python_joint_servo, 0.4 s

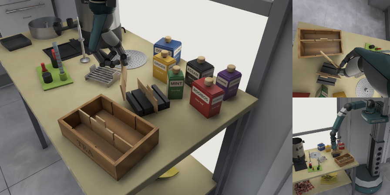R joints -18 80 70 31 -44, 547 149 158, -30 -54 -79, 36 70 -62, 0, tips 16 44 123, 19 55 108, 7 44 68. Torso joints 935. Camera 37 368 473, 68 -39 -62, -50 -87 -1
arm.servo_j([-0.322, 1.397, 1.222, 0.549, -0.766])
arm.gripper.move(0.000)
arm.move_thumb(0.016, 0.044, 0.123)
arm.move_index(0.019, 0.055, 0.108)
arm.move_middle(0.007, 0.044, 0.068)
torso.move(0.935)

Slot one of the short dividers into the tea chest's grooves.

arm.servo_j([-0.407, 1.382, 1.216, 0.566, -0.364])
arm.move_thumb(0.019, 0.060, 0.116)
arm.move_index(0.019, 0.051, 0.107)
